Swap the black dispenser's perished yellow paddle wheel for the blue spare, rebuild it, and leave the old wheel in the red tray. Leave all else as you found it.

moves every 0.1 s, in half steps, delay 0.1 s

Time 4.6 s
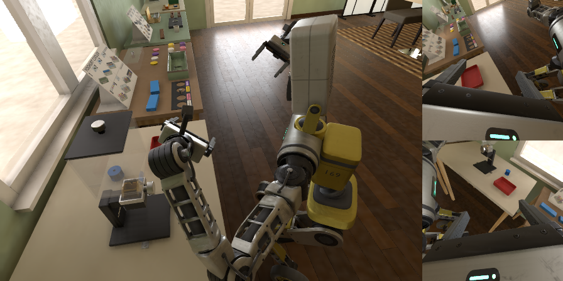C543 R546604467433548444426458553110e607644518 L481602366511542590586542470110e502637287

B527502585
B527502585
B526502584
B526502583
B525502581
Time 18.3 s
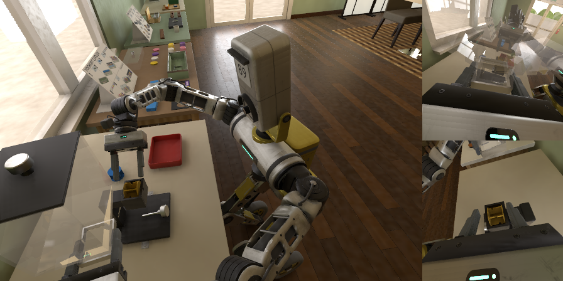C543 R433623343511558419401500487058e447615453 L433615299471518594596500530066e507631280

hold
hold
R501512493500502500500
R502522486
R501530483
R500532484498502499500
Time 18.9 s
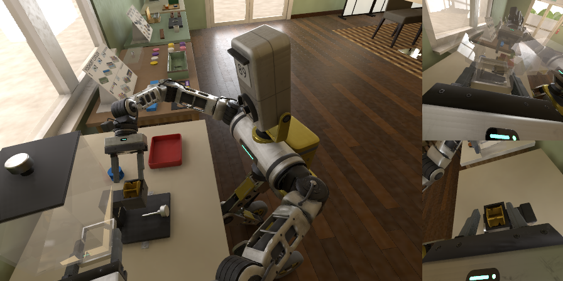C543 R433625342510557419401500487058e447616453 L433615299471518594596500530066e507631280

R501526490
R503516497
R502508501
hold
hold
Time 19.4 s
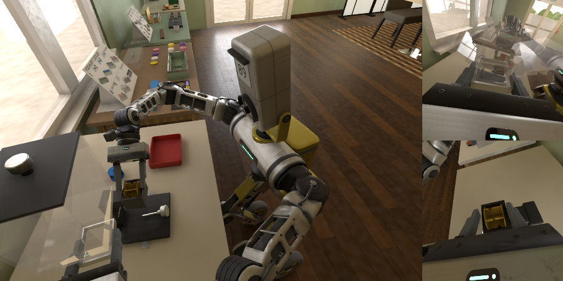C543 R434631340510557418401500488058e446618452 L433615299471518594596500530066e507631280

hold
R500500500500500500460
R500500500500500500460
R500500500500500500460
R502500501500500500490
R500494500500500500490
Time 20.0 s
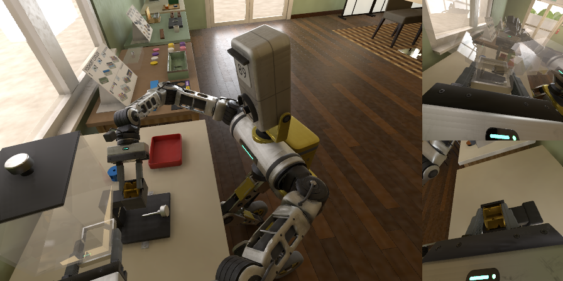C543 R434631340510557418401500488039e446619452 L433615299471518594596500530066e507631280

R500482500500500500490
R502464501
R502450501
R499446507502504501500
R500454518503510500500e515466513
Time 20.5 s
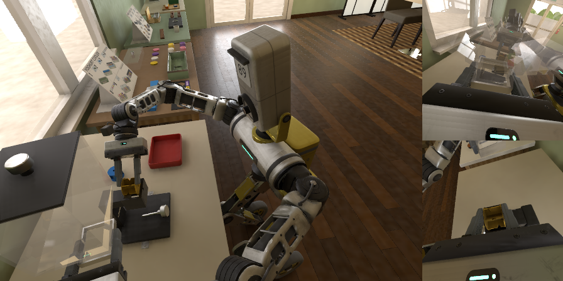C543 R433625340510557418401500488039e446616451 L433615299471518594596500530066e507631280

R499470536505520497500
R497492550508530494500
R495506559509534492500
R495508561509534492500
R497508560509534492500
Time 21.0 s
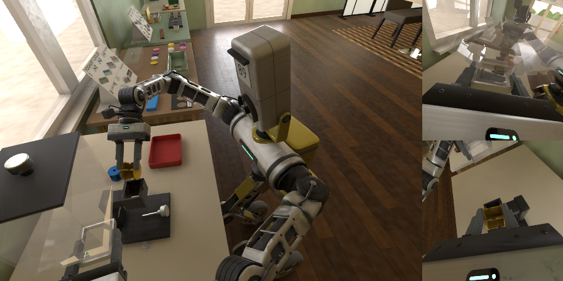C543 R433619350496561421400504509039e451609460 L433615299471517594596500529066e507631281

R498510561509534492500
R497510563511534493500
R497510563511534493500
R498510561509536492500
R498514561509536492500e527490533
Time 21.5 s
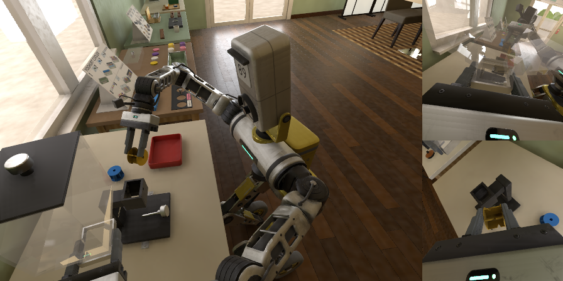C543 R432622366477568431409509540039e458606471 L433615299471517594596500529066e507631281

R497516563509534492500
R499522564511534493500
R499526564512534492500
R500530562509534492500
R500534562509534492500
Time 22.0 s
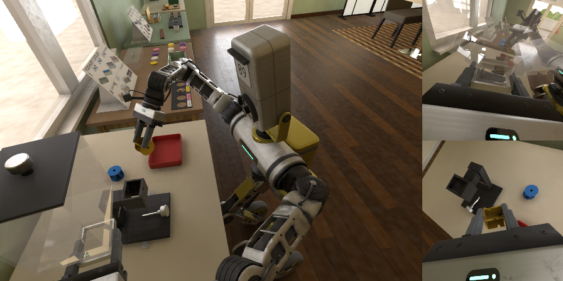C543 R431626381463575446425510565039e465606480 L433615299471518594596500530066e507631280

R499538564509536492500
R499542564512536492500
R501546564511534493500e516512521
R503548565509534492500
R503548565509534492500
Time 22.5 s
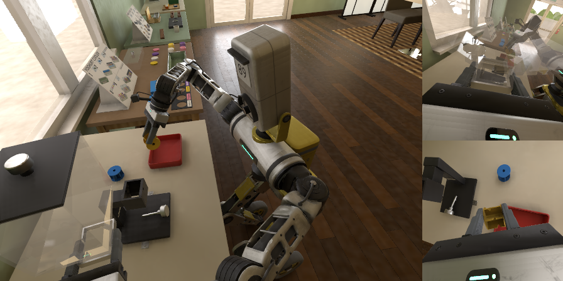C543 R431637400453583468453507588039e468610486 L433615299471517594596500530066e507631280

R501548564509534492500
R503550562511534493500
R503556555509530492500
R502564538507522495500
R500566521504512498500
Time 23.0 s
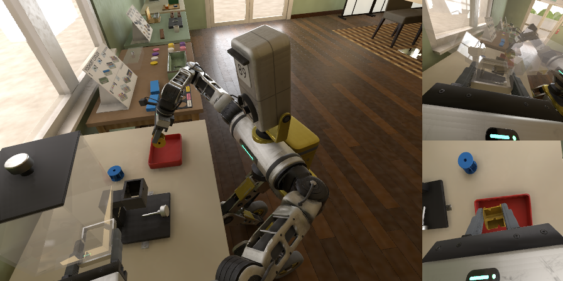C543 R432651416453588490482502598039e471617492 L433615299471517594596500530066e507631281

R501558508
R502544501
R503532500e502504501
R500520500
R500512500
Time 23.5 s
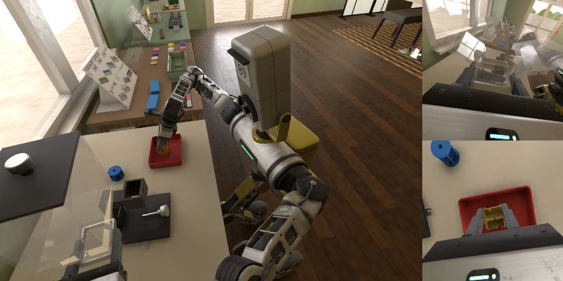C543 R432665419453588494487500599039e471622493 L433615299471518594596500530066e507631281

R500508500
hold
hold
R500504500498500499535
hold
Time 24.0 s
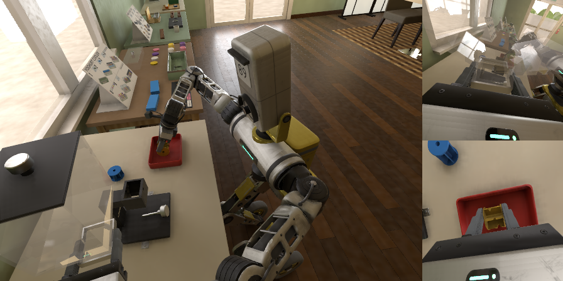C543 R432666419453588494487500599044e471622493 L433615299471518594596500530066e507631281

R500502500500500500500
hold
R502490501
R502476501
R503454500
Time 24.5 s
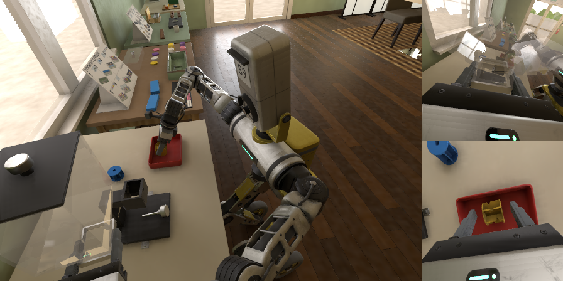C543 R432666419453588494487500599074e471622493 L433615299471518594596500530066e507631281

R503434497
R484438484501494496500
R455462467503484490500
R433490452505478488500e464460449
R423508446505476488500e459466443
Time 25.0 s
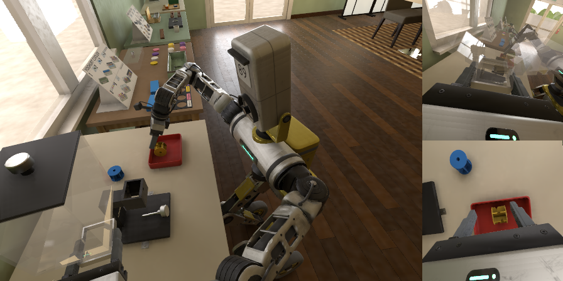C543 R428653415457590492482500598074e469615489 L433615299471518594596500530066e507631281

R418518445505476488500e455476436
R418522445505476488500e453484429
R420522443505476488500
R420522446505476488500
R425522450505478488500
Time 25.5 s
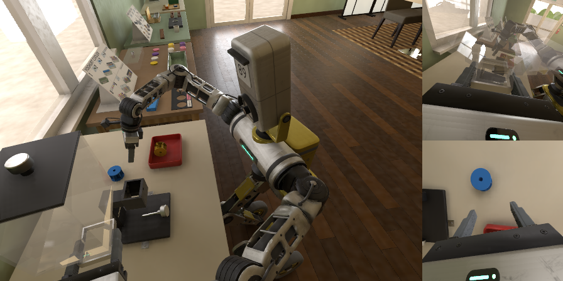C543 R405658399472595488459499591074e457609471 L433615299471518594596500530066e507631280

R432518453503480490500
R444516461504482493500
R455514470502486494500
R465510479501490496500
R478504486501494498500
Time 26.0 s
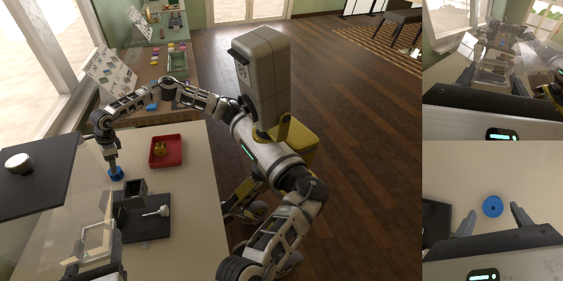C543 R389662389482598488445500583074e447612451 L433615299471518594596500530066e507631281

R490502494500496500500
R497500497
hold
hold
R502508501503500497500
R502520501506500492500
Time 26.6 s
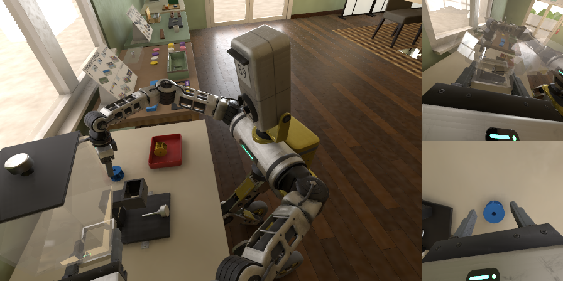C543 R387662387483598487442501582074e446613446 L433615299471518594596500530066e507631281

R503534500510500488500
R506540500513500485500
R504540501513500485500
R504536501510500485500
R502528501507500488500
